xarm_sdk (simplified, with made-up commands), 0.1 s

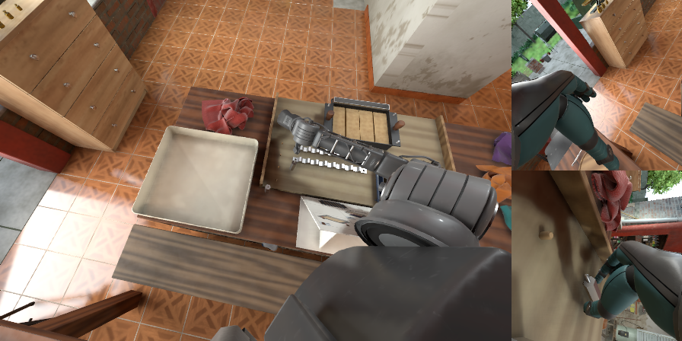R 414 -546 866, 9 -71 -70, 99 13 0, 21, tips 15 22 125, 15 72 126, 6 43 74, -10 40 66. L 422 477 1226, 0 0 -100, -100 0 0, 96, tips 15 12 123, 21 -106 124, 4 -106 125, -13 -107 122. Base. Head -50 68. Camera 196 -44 1562, 24 -29 -93, -77 -64 0
right.set_servo_cartesian([413.6, -546.4, 866.4, -179.7, 45.3, 97.6])
right.set_gripper_position(188)
right.move_thumb(15.4, 21.6, 124.6)
right.move_index(15.4, 72.3, 125.6)
right.move_middle(6.4, 43.3, 74.3)
right.move_ring(-10.3, 40.4, 65.6)
left.set_servo_cartesian([422.1, 476.5, 1226.5, 180.0, 0.0, -90.0])
left.set_gripper_position(850)
left.move_thumb(15.0, 12.0, 123.1)
left.move_index(21.1, -105.6, 124.2)
left.move_middle(4.0, -106.2, 125.3)
left.move_ring(-12.6, -106.9, 121.5)
base.move(0.0, 0.0, 0.0)
head.move(-50.1, 68.0)

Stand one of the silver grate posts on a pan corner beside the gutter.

right.set_servo_cartesian([413.7, -546.3, 863.7, -179.8, 45.3, 97.6])
right.set_gripper_position(189)
right.move_thumb(15.5, 21.3, 124.7)
right.move_index(15.3, 72.3, 125.6)
right.move_middle(6.3, 43.4, 74.5)
right.move_ring(-10.4, 40.5, 65.5)
left.set_servo_cartesian([422.3, 476.4, 1226.5, 180.0, 0.0, -90.0])
